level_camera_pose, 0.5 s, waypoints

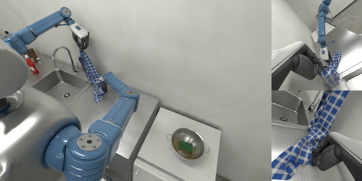R -266 1066 1041, 0 100 1, -42 -1 91, 0, tips 21 47 175, 35 66 177, 11 68 177, -14 61 79, -31 60 72. L -423 690 1142, 1 100 0, -90 1 44, 0, tips 23 -50 175, 34 -66 177, 8 -63 174, -14 -61 79, -31 -60 72. Camera 1149, 2 72 69, 100 -3 0
R434767510500600501458499591000t500500500i500500500m500500500r500500500l500500500 L394673535501600500410501544000t500500500i500500500m500500500r500500500l500500500

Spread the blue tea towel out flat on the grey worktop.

R437751508499600502454498589000t504530489i494487494m496488493l501500500 L394670535500600500410501544000t502474490i495513494m499509494l501501500
